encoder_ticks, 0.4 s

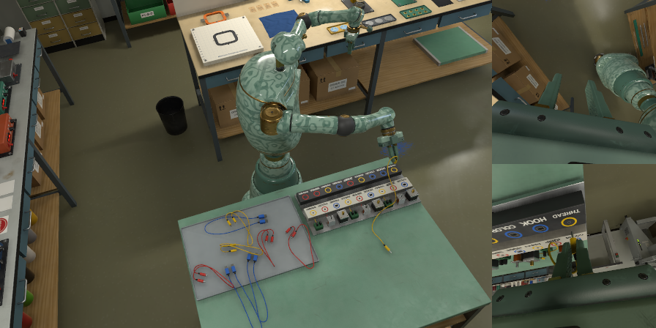R joints 92 -2 -118 52 -146 104 -91, 620 -134 103, 34 -59 -73, 87 50 0, 9. L joints 69 88 -48 105 143 -134 54, 360 500 265, 0 0 -100, -23 -97 0, 41. Torso joints 390. Base. Camera 330 -1488 1640, -21 61 -77, 97 22 -9
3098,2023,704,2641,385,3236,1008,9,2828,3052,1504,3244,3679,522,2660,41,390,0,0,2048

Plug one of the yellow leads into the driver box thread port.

3085,2021,698,2626,381,3226,1009,0,2828,3051,1504,3243,3679,521,2660,41,390,0,0,2048
